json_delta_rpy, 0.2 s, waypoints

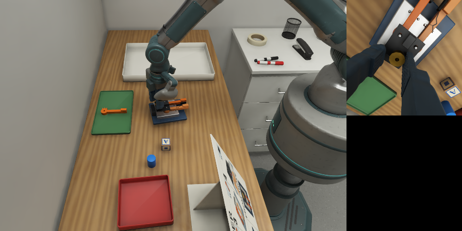R 605 175 66, 1 0 -100, -85 53 -1, 33. Base. Camera 282 788 736, 27 -63 -73, -91 -42 3

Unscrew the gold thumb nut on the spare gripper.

{"arm": {"position": {"x": 2.0, "y": 2.5, "z": 0.6}, "rotation": {"roll": 0.4, "pitch": -0.2, "yaw": -12.5}}}
